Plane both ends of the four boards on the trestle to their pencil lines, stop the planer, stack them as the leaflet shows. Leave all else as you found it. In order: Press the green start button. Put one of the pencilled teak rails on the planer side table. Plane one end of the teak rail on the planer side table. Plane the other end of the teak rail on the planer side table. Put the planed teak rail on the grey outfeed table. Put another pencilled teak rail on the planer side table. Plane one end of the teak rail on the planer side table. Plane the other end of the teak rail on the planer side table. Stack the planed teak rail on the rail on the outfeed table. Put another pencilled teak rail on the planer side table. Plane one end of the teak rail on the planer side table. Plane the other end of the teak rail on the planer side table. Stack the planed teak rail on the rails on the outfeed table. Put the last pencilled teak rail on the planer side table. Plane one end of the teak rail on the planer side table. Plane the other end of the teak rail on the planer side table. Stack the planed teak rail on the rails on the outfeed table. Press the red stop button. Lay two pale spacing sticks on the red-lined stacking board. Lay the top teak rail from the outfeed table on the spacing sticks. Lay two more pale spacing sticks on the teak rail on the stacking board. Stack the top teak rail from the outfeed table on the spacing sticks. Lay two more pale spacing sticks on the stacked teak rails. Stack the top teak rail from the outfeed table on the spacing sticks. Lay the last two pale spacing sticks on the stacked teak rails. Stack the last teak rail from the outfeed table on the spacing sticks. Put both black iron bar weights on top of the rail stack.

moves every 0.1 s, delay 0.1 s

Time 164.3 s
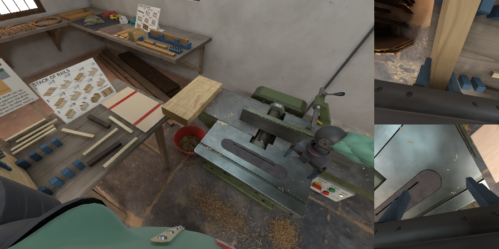C549 R626666332500600500548500412110e693574232 L299665326500600500559500581022e314560212 E516549

hold
hold
hold
L501497498
L501489498
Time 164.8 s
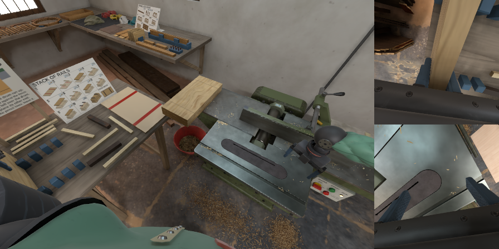C549 R626666332500600500548500412110e693574232 L300665326500600500559500581022e315560212 E516549

L501479499
L501461500e502491493
L501443499e504491489
L501438498e504489489
L500444499e503491492
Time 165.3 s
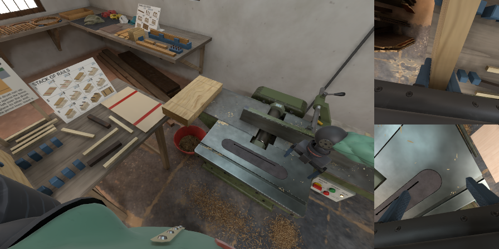C549 R626666332500600500548500412110e694574231 L301652326501600499559500581022e317557207 E516549

L500457500
L499470500
L499483499
hold
L501494499
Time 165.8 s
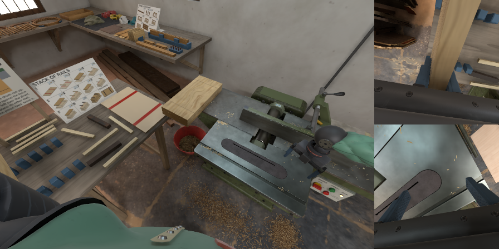C549 R626666332500600500548500412110e693574232 L300634326500600500559500581022e317552204 E516549

hold
hold
hold
hold
L511494507501499499500
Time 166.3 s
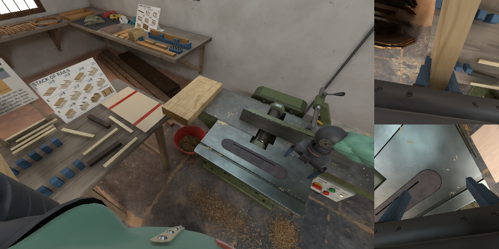C549 R626666332500600500548500412110e693574232 L300634326500600500559500581022e318552204 E516549

L522494516503499498500e495506511
L536495527505500497500e494510516
L545495534507500497500e493512521
Re499499503 L551494538507499496500e491512526
Re499501503 L551494538507500495500e491511529
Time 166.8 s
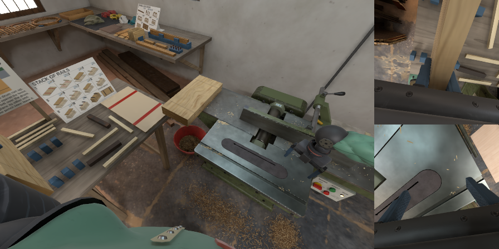C549 R626665332500600500548500412110e693574232 L314634337504600507557492582022e316556209 E516549

L552494538507500495500e491510532
L551494537508500496500e492509532
L552493539508500495500e492509536
L551494538507500495500e492507539
Re500501503 L551494538507499495500e492506543
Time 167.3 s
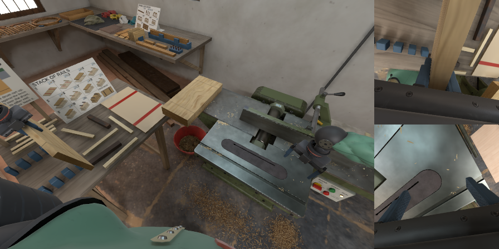C549 R626666332500600500548500412110e693575231 L341635359512597521553476581022e311562224 E516549

L551494537508500495500e494504542
L550493537508500495500e495502544
L551492537508500496500e496500547
L552494536508500495500e498499550
L554494534508501494500e499497549
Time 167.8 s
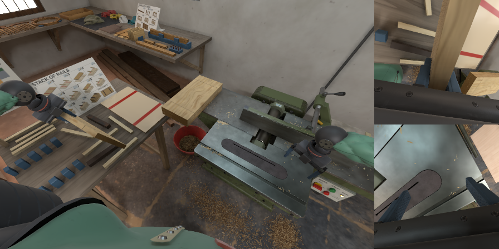C549 R626666331500600500548500412110e693574231 L369635380518592534548462579022e308563247 E516549

L554495530508501495500e501496549
L556495528509500495500e503495550
L559496524510500494500e505494550
L561497520510501493500e507493550
L561498515510502493500e510491552
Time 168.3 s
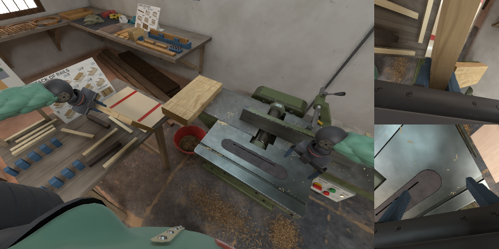C549 R626666331500600500548500412110e693574230 L399636397526584548541445573022e309561273 E516549

L563499510510502493500e513490554
L563503501510502493500e514494553
L564503495511503493500e516495552
L562505488511503493500e519497552
L561505483510503493500e522498552
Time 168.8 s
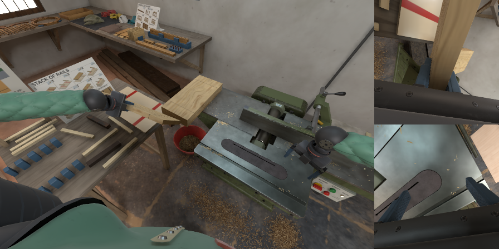C549 R625666331500600500548500412110e693574230 L428639402533572561534430563022e316557299 E516549

L559506479510504493500
L559507475511504493500
L557507471511503493500
L554508469510504493500e532521547
L554509466510504493500e536527547
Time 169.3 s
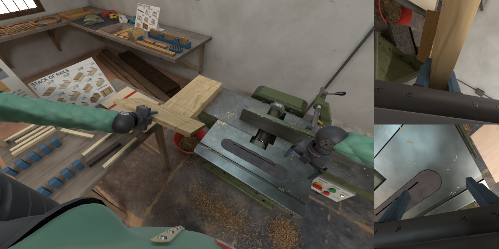C549 R625666331500600500548500412110e692574230 L463645391542553573526415546022e329561326 E516549

L553509465510504493500e541533545
L552509463510504493500e546539542
L552508464511504493500e548542539
L550509464510504493500e551545534
L550509464510504492500e553547529
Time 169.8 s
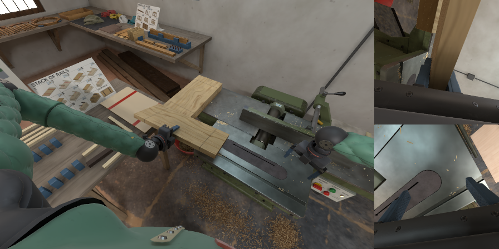C549 R625666330500600500548500412110e692574230 L491652373550535579518406529022e351580350 E516549

L550509464510504492500e555549523
L550509463511504492500e559550519
L550509464510504493500e559549513
L549510465510503493500e560547509
L546514467510503493500e558545503
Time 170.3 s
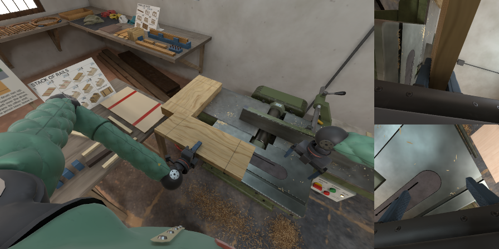C549 R625666330500600500548500412110e691574229 L515658356556517581509401514022e382607361 E516549

L539521470509503493500e551541497
L524531480506502495500e536532493
L511539490e522525491
L501539497503501499500e512518491
L498534499e510515492
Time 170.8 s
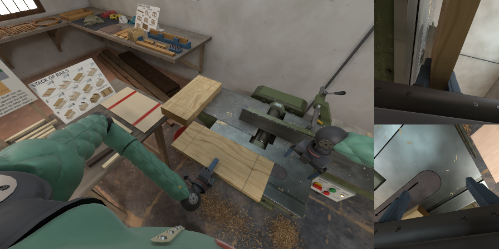C549 R624666330500600500548500412110e691574230 L536675342559502581501400503022e404628360 E516549

L497520500e507509495
L498508500e506506497
L499501500e504502499
hold
hold
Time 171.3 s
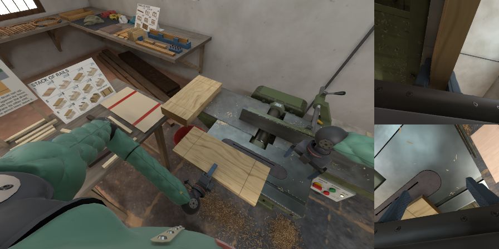C549 R624666331500600500548500412110e691574230 L536686342560500580500400500022e406632357 E516549

hold
hold
L499497499
L499497499500501499500
hold
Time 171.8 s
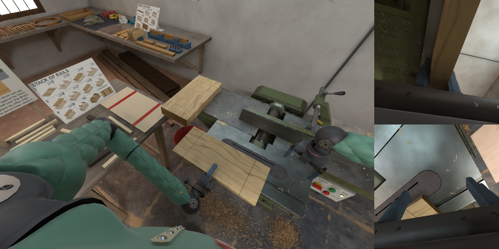C549 R624666331500600500548500412110e691574230 L536686342560500580500400500022e406632357 E516549

hold
hold
hold
hold
hold
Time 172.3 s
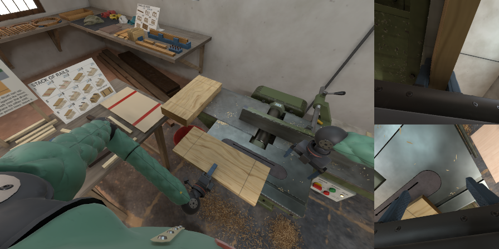C549 R624666331500600500548500412110e691574230 L536686342560500580500400500022e406632357 E516549

hold
hold
hold
hold
hold
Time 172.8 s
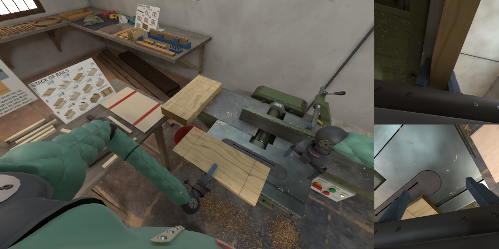C549 R624666331500600500548500412110e691574230 L536686342560500580500400500022e406632357 E516549

L499499499500500500526
hold
hold
hold
hold
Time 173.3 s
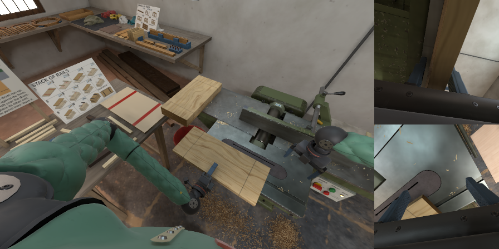C549 R624666331500600500548500412110e691574230 L536686342560500580500400500048e406632357 E516549

hold
hold
hold
R496498501500499500500 L497499497
R488499507500497500500 L491500489500499500500
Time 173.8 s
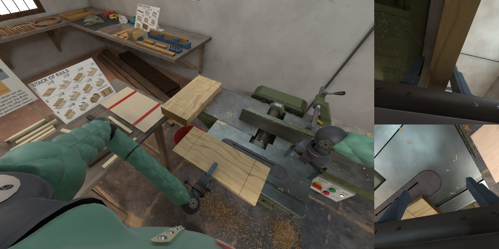C549 R624666331500600500548500412110e691574230 L536686342560500580500400500048e406632357 E516549

R476499515500495500500 L484501479e494506493
R461500526500493500500 L475500466498500500500e488507490
R450501534500491500500 L470498460494501500500e482505489
R446501537500490500500 L480496472483503499500e478494496
R447500537500490500500 L494494488474506499500e478479507
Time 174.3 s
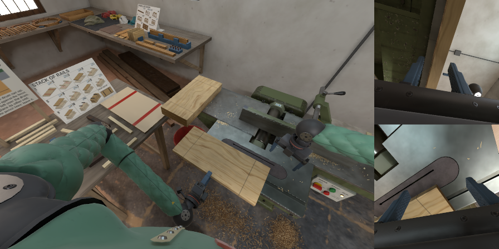C549 R609667342500600500557500418110e687580249 L526686329560504580501400505048e400635353 E516549

R447501536501490500500 L500492494470508499500e478470512
R445502537501489500500 L500492493468508499500e476466513
R445501537500489500500 L499491493467508498500e477462514
R446500536500490500500 L499491492468508498500e478460515
R447501536501490500500 L499491492468508499500e480458514
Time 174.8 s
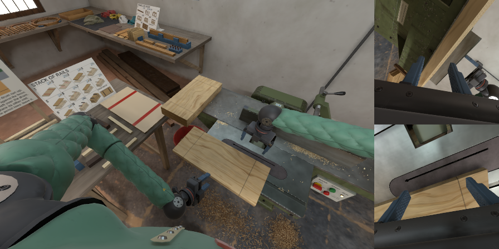C549 R580669362500600499572500431110e673588281 L525683323569542558502418557048e388621357 E516549

R452504533501491500500 L499490492468507500500e482456514
R469513520501494500500 L499489491468507500500e486455514
R487519507 L500488491468506500500e491455515
R498514500 L501488493467501502500e498457517
L501489495469495505540e508461519
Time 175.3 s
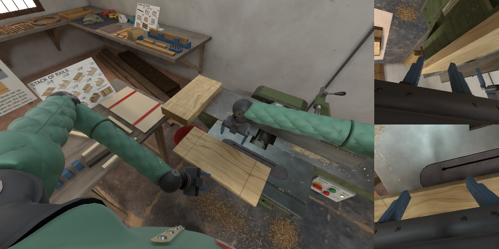C549 R561675376500600500581500441110e659594300 L525679318575565517511464592048e380600362 E516549

L501492499473488509540e516468520
L500495502478483513540e523476519
L500498505483479516540e529483519
L500500506487476518530e534490518
L500500506491476520500e536496517
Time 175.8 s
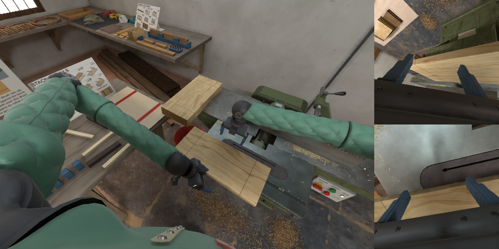C549 R561676376500600500581500441110e658594300 L525675319560580500487509599088e387587371 E516549

L499500506492476520500e538497515
L499501505492476520500e539497514
L499500505492475521500e540497513
L499499505493476521500e537497512
L498499504493477520500e533499509
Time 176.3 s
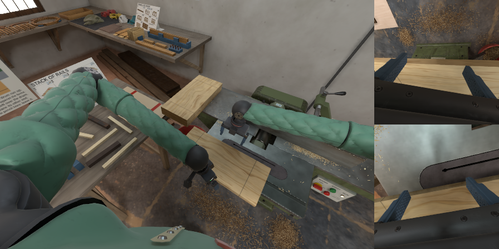C549 R561676376500600500581500441110e658594300 L524676322525597505441511580110e406586378 E516549

L499500503494482515500e524499506
L499499502496488510500
L499499500498494505500
L499499499
hold
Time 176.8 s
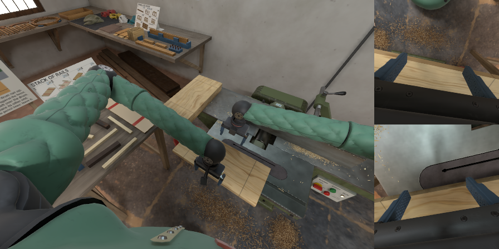C549 R561676376500600500581500441110e658594299 L523676324500600500419500559110e417586381 E516549

hold
hold
hold
R498499500 L498499500
L498500500
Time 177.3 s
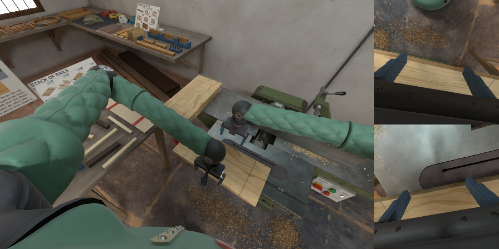C549 R561676376500600500581500441110e658594300 L523676324500600500419500559110e417586381 E516549

L498500500
hold
hold
hold
hold
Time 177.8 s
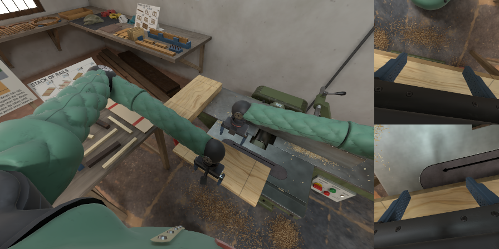C549 R560676376500600500581500441110e658594300 L523677324500600500419500559110e417586381 E516549

hold
hold
R499500499 L500500499
R501507498 L500506498500501500500
R502517497 L500514498
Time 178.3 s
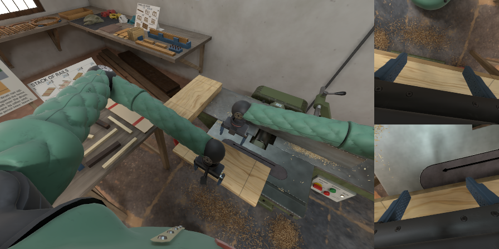C549 R560676376500600500581500441110e658594300 L523677324500600500419500559110e417586381 E516549

R500524496500501500500 L502522501500501500500
R496525494 L503524504
R493515491 L505516507
R492504490 L506504509e505497502
R493498491 L506498507e505494503
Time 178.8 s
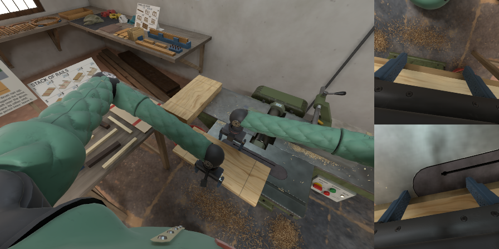C549 R560687373500600500580500440110e656600298 L524687326500600499420500560110e418592379 E516549

R494496491 L506496507
R496488489499501501500 L506487507502501499500
R501479485498504501500 L508478506502504499500
R518482471498512501500e519492479 L514480503502513498500
R534491457498521501500e530495461 L520488500502521498500
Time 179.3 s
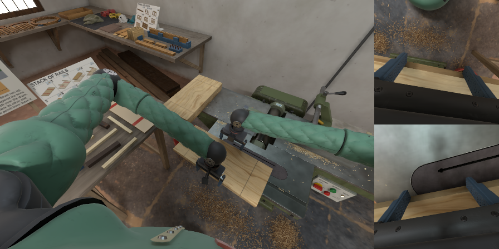C549 R561683371501600502578500438110e659598296 L525684326499600498422500562110e420589380 E516549

R541496449499525502500e533498450 L525493500502525498500
R540497447499526502500e532497446 L528494500502526498500
R537497447498526503500e530495444 L531494502502526497500
R533496448498525503500e526493445 L532494503502526497500
R530496448499526503500e523491445 L534493503501526497500
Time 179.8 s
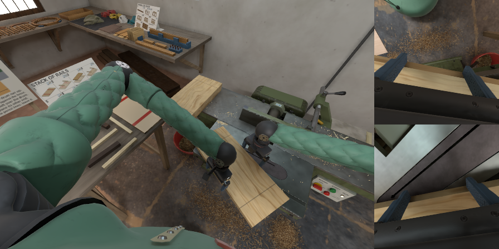C549 R586682349502600501543500410110e676594268 L534683324497600498457500590110e433583384 E516549

R528496446499526503500 L538493502501527496500
R525495447499526503500 L540493500501526496500
R523495448500526503500 L544492500501526496500e544488499
R522495451500526503500 L548493500500526497500e546488498
R522495455500525503500 L553494501500526497500e546492496
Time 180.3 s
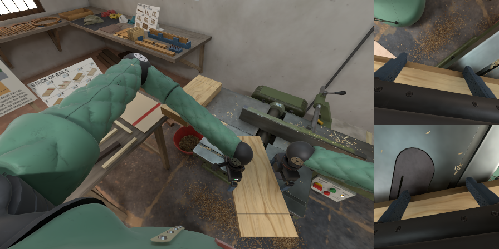C549 R607682322502600500494501400110e687586235 L549682325497600500506501600110e452576385 E516549

R525496465500524503500 L560495505500524496500e548496493
R531498474500523503500 L568495509499523496500e554498489
R534498488501518503500 L571496514500519496500e552502487
R535499500501515503500 L570498516500515496500e549507485
R530501509501510503500 L560501516499511496500e542511485
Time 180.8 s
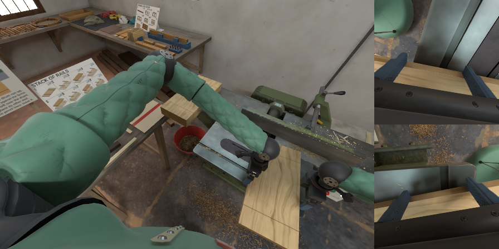C549 R627683305502600499451500413110e690575211 L577683332497600500549502587110e476573382 E516549

R522502514502506502500 L548501514499506496500
R511502514502503502500 L532501510500503496500
R501501511 L517500504
R496499509 L509499500
R496499509 L508499500
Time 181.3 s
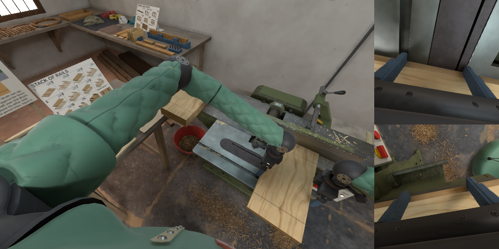C549 R641686307502600499441500420110e689572207 L594687341497600501559501580110e487575377 E516549

R498499510 L510499502
R499499511 L511499503
R499499511 L510499502
R497499509 L508499500
R496499508 L507499499
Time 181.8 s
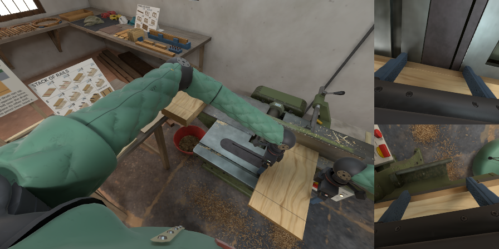C549 R644687311501600499441500419110e691573210 L597687345498600500559501581110e489577378 E516549

hold
hold
hold
hold
R492499508 L503498498
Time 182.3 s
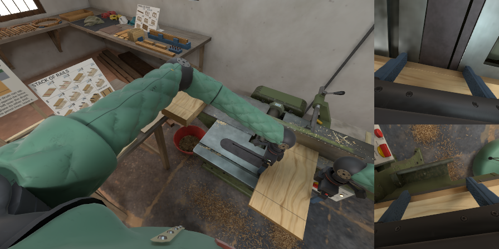C549 R645687312501600499441499419110e691574211 L598687346499600500559501581110e489577378 E516549

R490499510 L500498500
R486499513 L496498503
R483498514 L493498504
R481498514 L492498505e497501501
R481498514 L492498505e497500501
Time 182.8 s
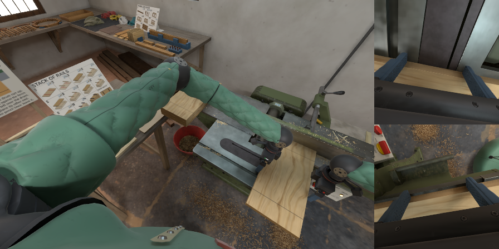C549 R642687314501600499441500419110e690575213 L595687348499600500559501581110e485577379 E516549

R482498513 L493498504
R483498513 L493498504
R482498513 L493498504
R482498513 L493498504
R481498514 L492498505
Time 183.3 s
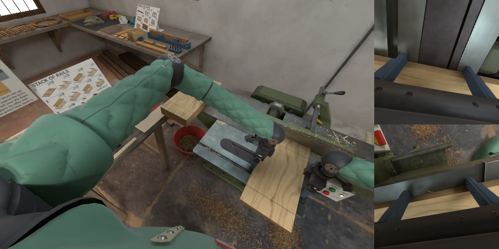C549 R636687318501600499441500419110e690579218 L589687352499600500559500581110e480575381 E516549

R480498515 L490498506
R478498516 L489498507
R478498517 L488498507e493500502
R478498517e496510524 L488498508
R477498517 L488498508
